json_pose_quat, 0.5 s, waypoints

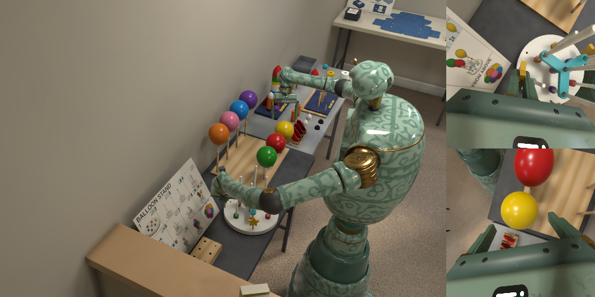R 417 -429 224, -16 41 -90, 93 36 0, 109. L 541 145 134, 9 -49 -87, -98 -19 1, 9. Base. Camera 161 1460 1497, 23 -75 -62, -95 -32 4
{"right": {"position": [0.417, -0.429, 0.224], "rotation": [0.186, -0.551, -0.803, -0.128], "gripper": 0.109}, "left": {"position": [0.541, 0.145, 0.134], "rotation": [0.165, 0.745, -0.616, 0.195], "gripper": 0.009}, "base": [0.000, 0.000, 0.000]}

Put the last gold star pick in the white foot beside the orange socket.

{"left": {"position": [0.541, 0.072, 0.113], "rotation": [0.196, 0.626, -0.736, 0.164], "gripper": 0.000}}
